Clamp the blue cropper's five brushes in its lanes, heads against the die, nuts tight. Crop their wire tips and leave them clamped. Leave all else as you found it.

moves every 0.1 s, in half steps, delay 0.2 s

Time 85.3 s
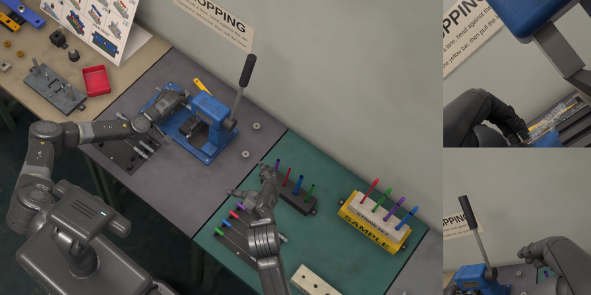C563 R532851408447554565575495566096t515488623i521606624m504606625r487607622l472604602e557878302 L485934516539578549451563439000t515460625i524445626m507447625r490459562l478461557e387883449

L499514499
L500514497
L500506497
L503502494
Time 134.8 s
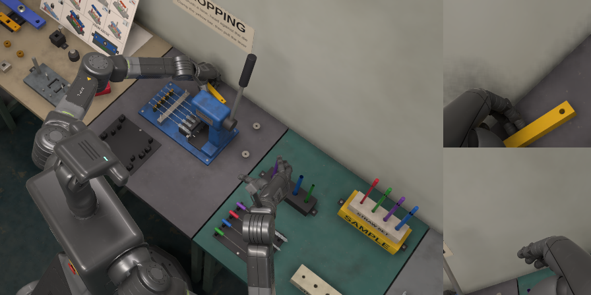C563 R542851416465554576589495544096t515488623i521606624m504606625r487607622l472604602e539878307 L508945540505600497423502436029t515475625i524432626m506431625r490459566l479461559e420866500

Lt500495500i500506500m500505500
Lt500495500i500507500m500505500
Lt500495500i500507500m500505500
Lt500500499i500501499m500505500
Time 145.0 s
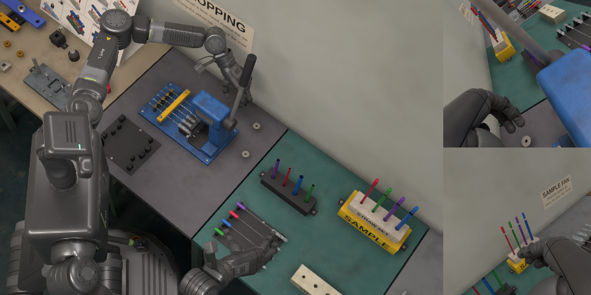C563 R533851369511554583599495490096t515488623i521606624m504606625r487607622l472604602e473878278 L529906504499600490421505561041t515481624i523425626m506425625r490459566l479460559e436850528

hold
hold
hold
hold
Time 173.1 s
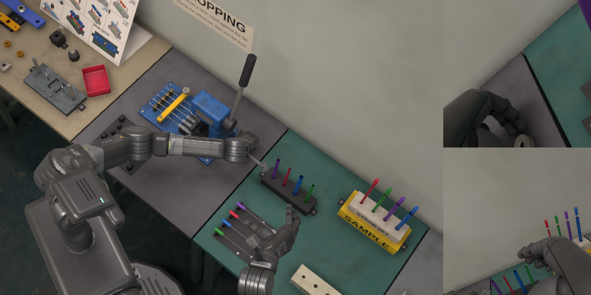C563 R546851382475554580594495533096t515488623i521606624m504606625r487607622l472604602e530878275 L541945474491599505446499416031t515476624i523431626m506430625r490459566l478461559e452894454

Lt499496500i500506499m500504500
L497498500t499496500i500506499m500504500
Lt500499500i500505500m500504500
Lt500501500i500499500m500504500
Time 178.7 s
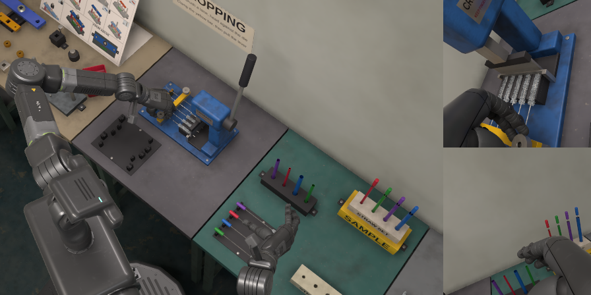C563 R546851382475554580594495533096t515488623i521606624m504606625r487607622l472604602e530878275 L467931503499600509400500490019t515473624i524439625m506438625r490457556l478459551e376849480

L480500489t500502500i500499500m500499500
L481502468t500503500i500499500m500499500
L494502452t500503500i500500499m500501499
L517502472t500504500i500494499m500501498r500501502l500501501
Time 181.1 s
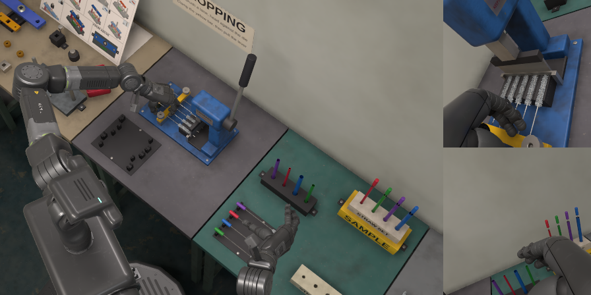C563 R546851382475554580594495533096t515488623i521606624m504606625r487607622l472604602e530878275 L468932508500600500400500491032t514477624i523431625m506430625r490460566l478461559e378853480

L490498448t501500500
L501498434
L507498439t501501500
L525500469
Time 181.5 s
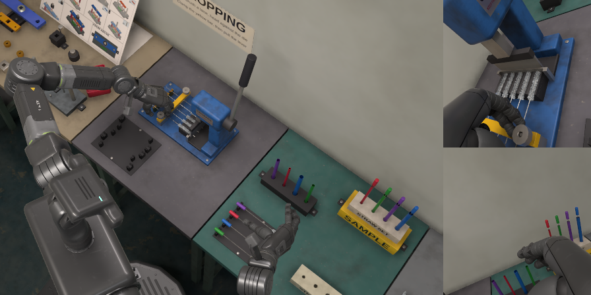C563 R546851382475554580594495533096t515488623i521606624m504606625r487607622l472604602e530878275 L464931501501600501400501491033t514476624i524429626m506426626r490460566l478461559e374847480

L541500507
L533500532
L513498541
L499496544
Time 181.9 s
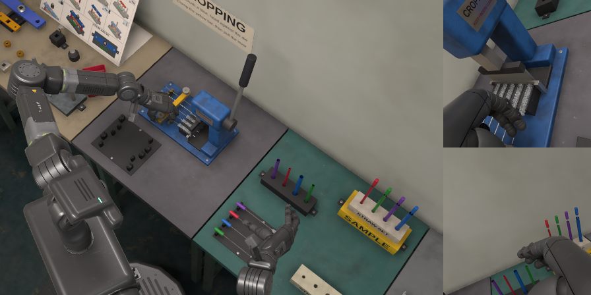C563 R546851382475554580594495533096t515488623i521606624m504606625r487607622l472604602e530878275 L470932500500600500400500491031t516477624i523431625m506430625r490460566l478461559e377853480

L493496547
L476498533t494492499
L459500510t497494499
L469498478t500498500
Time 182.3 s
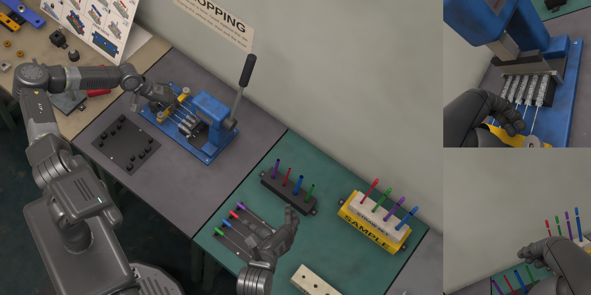C563 R546851382475554580594495533096t515488623i521606624m504606625r487607622l472604602e530878275 L468932508500600500400500491032t515477624i523431625m506430625r490460566l478461559e378854480

L491498449t501501500
L502500435
L505498438
L524500467
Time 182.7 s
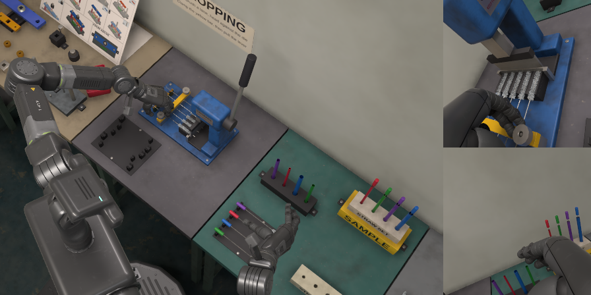C563 R546851382475554580594495533096t515488623i521606624m504606625r487607622l472604602e530878275 L464931501501600501400501491033t515476624i524429626m506427626r490460566l478461559e375847480

L541498507
L533498532
L513498538
L500498525
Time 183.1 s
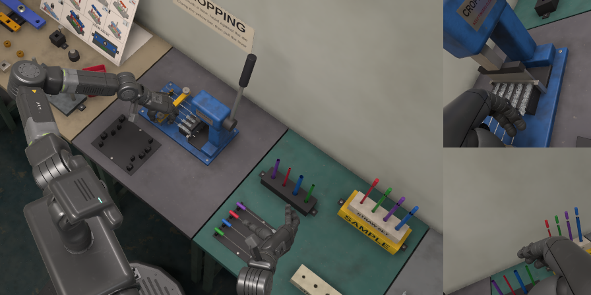C563 R546851382475554580594495533096t515488623i521606624m504606625r487607622l472604602e530878275 L470932500500600500400500491032t516477624i523431625m506430625r490460566l478461559e377853480

Lt495496500
Lt495493500
Lt495492499
Lt496491499
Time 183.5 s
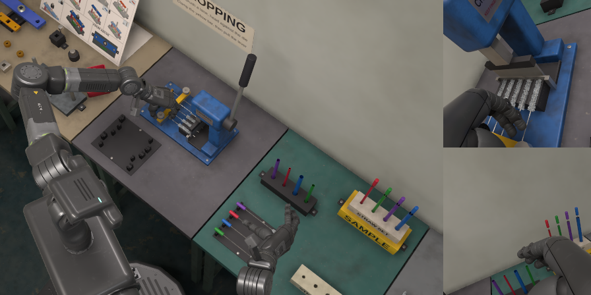C563 R545851382475554580594495533096t515488623i521606624m504606625r487607622l472604602e530878275 L469932503500600500400500491037t517482625i523431625m506430625r490460566l478461559e378854480

L504498513t496490498
L502498530t497489498e510500504
L487498533t498488498e501494501
L466498520t500490498e486474497
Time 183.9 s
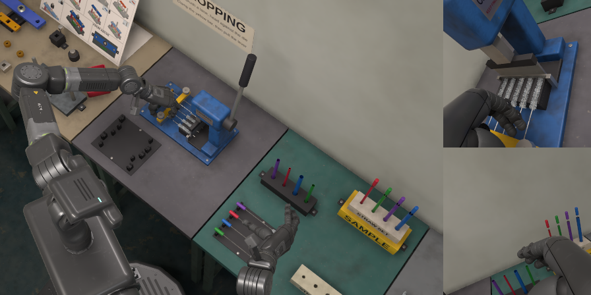C563 R545851382475554580594495533096t515488623i521606624m504606625r487607622l472604602e530878275 L469932506500600500400500491034t513479625i523431625m506430625r490460566l478461559e378854481

L460500489t502500500
L481496459t502505501
L498498439t502506501
L504500431
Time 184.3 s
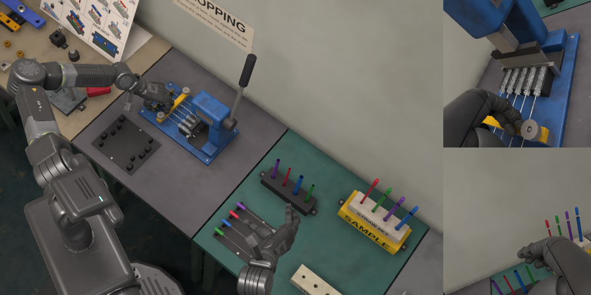C563 R546851382475554580594495533096t515488623i521606624m504606625r487607622l472604602e530878275 L464931506501600501400501491029t514472624i523426626m506430625r490460566l478461559e375848480

L515500456
L538500493
L540498525m500501500
L520498537
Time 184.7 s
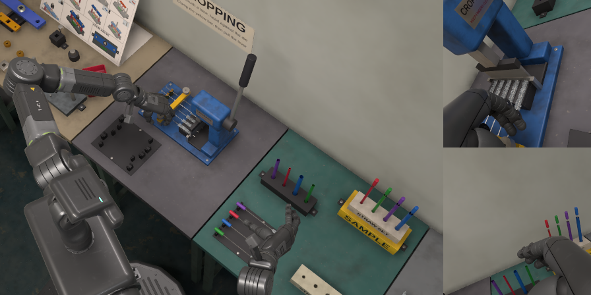C563 R546851382475554580594495533096t515488623i521606624m504606625r487607622l472604602e530878275 L468932497500600500400500491031t515476624i523431625m506430625r490460566l478461559e376850480

L502498541
L496496547
L485498538t494494499
L465498521t495492499
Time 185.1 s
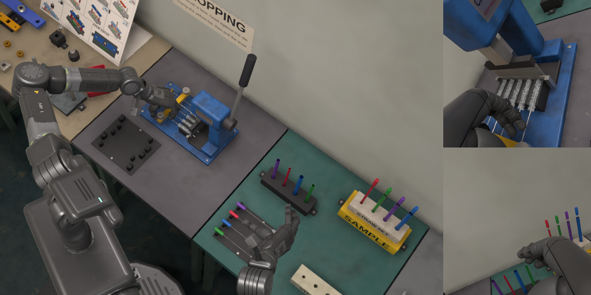C563 R545851382475554580594495533096t515488623i521606624m504606625r487607622l472604602e530878275 L469932505500600500400500491037t518482625i523431625m506430625r490460566l478461559e378854480

L462498493t499497500
L481498459t501500500
L500498438
L504500431
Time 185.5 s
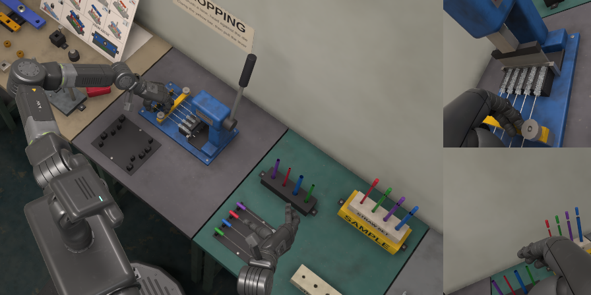C563 R546851382475554580594495533096t515488623i521606624m504606625r487607622l472604602e530878275 L464932506501600501400501491032t514475624i523427626m506430625r490460566l478461559e375848480

L517500452
L537500488m501505499
L540498522
L520498539
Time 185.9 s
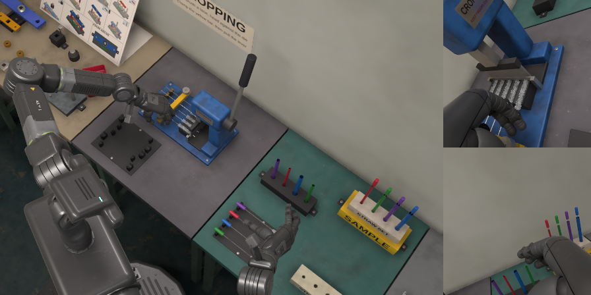C563 R546851382475554580594495533096t515488623i521606624m504606625r487607622l472604602e530878275 L468932497500600500400500491031t515476624i523431625m506430625r490460566l478461559e376850480

L503498531
Lm500499500
Lt491497500
Lt489497500
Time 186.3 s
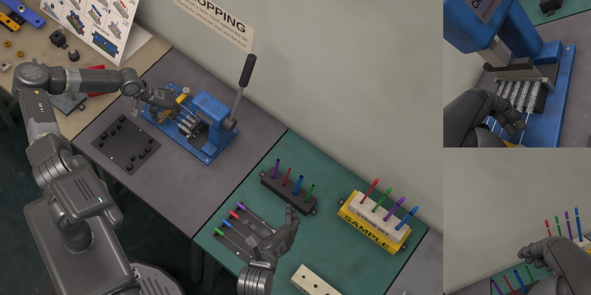C563 R546851382475554580594495533096t515488623i521606624m504606625r487607622l472604602e530878275 L470932502500600499400500491033t523479624i523431625m506431625r490460566l478461559e378854480

Lt488496500
L499498521t486496499
L496498541t485495499
L493498530t485493498
L486498494t487490497
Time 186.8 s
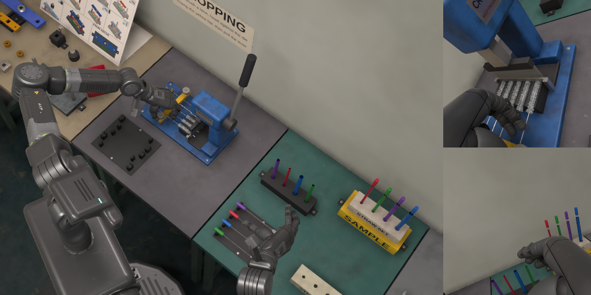C563 R545851381475554580594495533096t515488623i521606624m504606625r487607622l472604602e530878275 L469932503500600499400499491036t522481625i523431625m506430625r490460566l478461559e378855480

L484502470t502498500
L491498477t507502501
Lt508503501
hold
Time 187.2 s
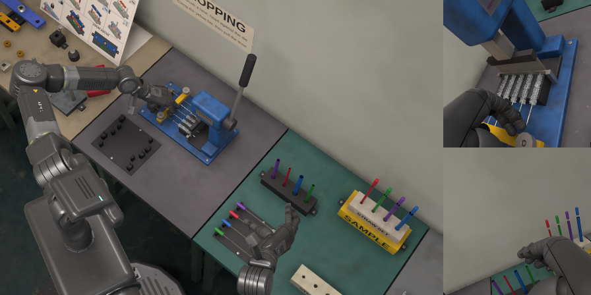C563 R546851382475554580594495533096t515488623i521606624m504606625r487607622l472604602e530878275 L467932503500600500400500491028t509474624i523431625m506430625r490460566l478461559e376851480

hold
hold
hold
L501498499
L503498497
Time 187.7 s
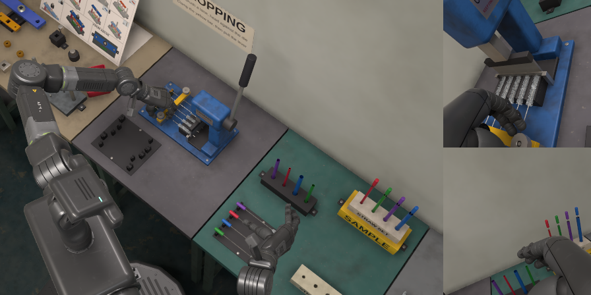C563 R546851382475554580594495533096t515488623i521606624m504606625r487607622l472604602e530878275 L467932503500600500400500491031t515476624i523431625m506430625r490460566l478461559e376851480

hold
L501498499
hold
Lt500497500i500504500m500503500
L500496500500502500500t500495500i500505500m500505500
L499496501500506500500i500505500
L500496500500510500500t500501500i500505500m500505500
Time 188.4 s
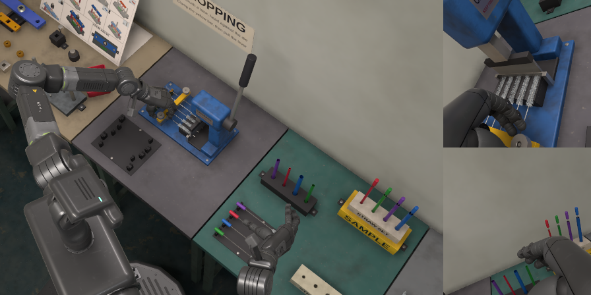C563 R546851382475554580594495533096t515488623i521606624m504606625r487607622l472604602e530878275 L467932503500600500400500491028t515475624i523433626m506431625r490460566l478461559e376851480

L501498499500510500500i500505500m500505500
L501498499500510500500i500506500m500505500
L499498499501510501500i500501500m500505500
L499498499501514501500t500498500i500502499m500501500
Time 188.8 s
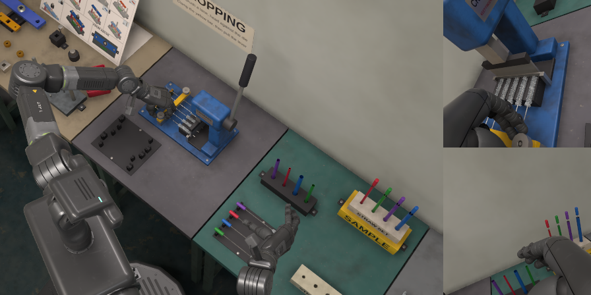C563 R546851382475554580594495533096t515488623i521606624m504606625r487607622l472604602e530878275 L467932503500600500400500498022t515475624i524438626m506438625r490460566l478461559e377852480

L499500499500518500500t501485496i499508497m499506497r500500499l501500499
L499500499500524500500t502474492i498514495m499511494r500500497l501500497
L499498499500530500500t502473490i497515494m499512494
L500498497499536501500t501479494i497513496m500509496r500500497l501500497
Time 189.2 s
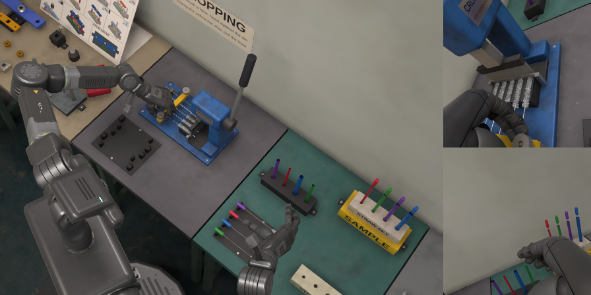C563 R546851382475554580594495533096t515488623i521606624m504606625r487607622l472604602e530878275 L467932503500600500400500509018t516472624i524439626m506440625r490460565l479461559e378854480

L500498497500538500500t500477492i497515494m500510495r500500497l501500497
L500498497500538500500t499474491i498517494m500511495
L500498497500538500500t498470488i498519492m500512494r500500497l500500498
L500498497500540500500r500499497l500500498
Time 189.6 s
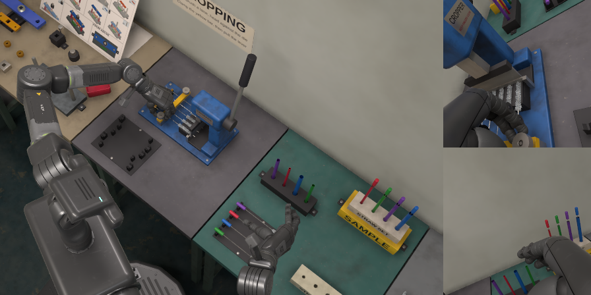C563 R546851382475554580594495533096t515488623i521606624m504606625r487607622l472604602e530878275 L467932503500600500406500534017t519471624i523438626m506441624r490460561l480461555e381860481

L499496496500538500500t497470488m500510495l500499498
L499496496500528500500i495518493r500499498
L499496496501520501500
L499496496501514501500t496471488r499499499l500499499
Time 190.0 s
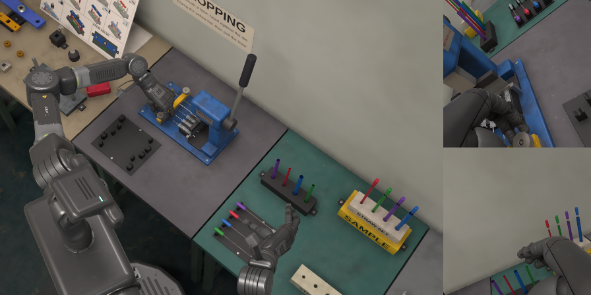C563 R546851382475554580594495533096t515488623i521606624m504606625r487607622l472604602e530878275 L467932503501600500418500557016t519471624i526439625m506442624r490459558l479460552e386865481

L499496496500514500500
L499496496500514500500
L499496496500514500500t495471488i497520492r500499499l500499499
L499498496501512501500
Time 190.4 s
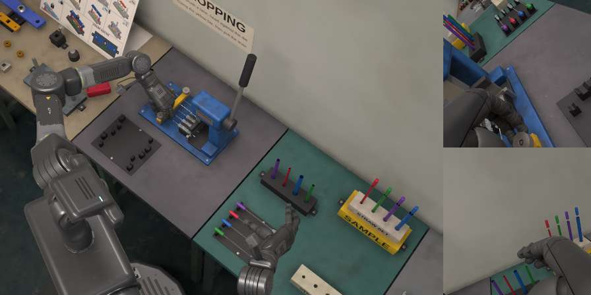C563 R546851382475554580594495533096t515488623i521606624m504606625r487607622l472604602e530878275 L467932503500600500424500566016t519471624i523438626m505442624r490459557l479459552e389867481

L499498496501512501500
L497496497501514501500t493471488r500499499
L497496497500514500500
L497498497500514500500e513498504
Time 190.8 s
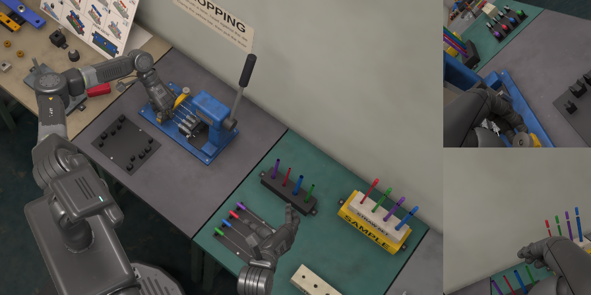C563 R546851382475554580594495533096t515488623i521606624m504606625r487607622l472604602e530878275 L467932503500600500431500572016t519471624i524438626m505442624r490458556l478458551e391868481

L497496497501514501500
L497496497501514501500t492472488m500509496
L499498499500512500500
L499496499500514500500
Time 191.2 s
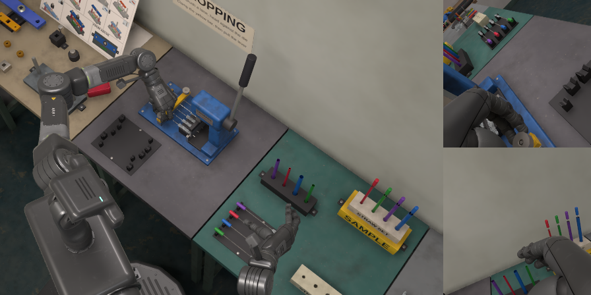C563 R546851382475554580594495533096t515488623i521606624m504606625r487607622l472604602e530878275 L467932503500600500438500578016t519471624i524438626m505442624r490457555l478458551e394868482

L497496497501514501500t491472488
L499496499501514501500
L499496499501514501500
L500498497500498500500t490472488
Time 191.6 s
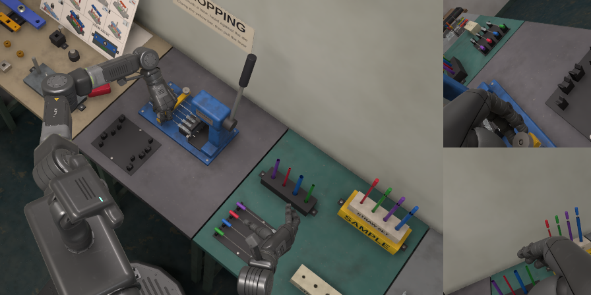C563 R546851382475554580594495533096t515488623i521606624m504606625r487607622l472604602e530878275 L467932503500600500445500583016t519470624i524438626m505442624r490457555l478458551e396869482

hold
hold
L499496499t490472488m501509496
hold
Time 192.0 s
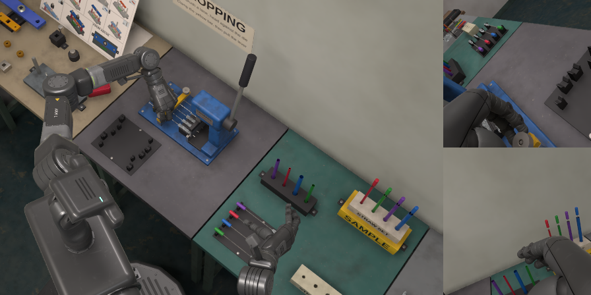C563 R546851382475554580594495533096t515488623i521606624m504606625r487607622l472604602e530878275 L467932503500600500445500583016t518471624i524438626m505442624r490457555l478458551e396870482

L499496499500500500500t496480493i498515495m500507497
L499496499500486500500t497493498i499505499m500503499
L499496496500474500500t500501500i500499500m499500500
L499498496501472499500t500501500m500499500
L499498499501478499500t500501500i500498500m500498500
